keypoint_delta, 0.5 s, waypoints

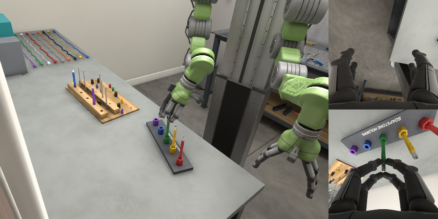R 47 521 763, -42 91 -2, 5 0 -100, 6, tips 18 -10 147, 18 12 147, -18 5 146, -18 -7 146. L 379 494 469, 0 100 0, -76 0 65, 126, tips 18 74 147, 18 -74 147, -18 -74 147, -18 74 147. Base. Camera 670, 4 54 84, 100 -8 0

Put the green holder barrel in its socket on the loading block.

R500512500499499494499499505t500509496i500487495m500489495r500510495 L500500500500500500500500500 B500500500
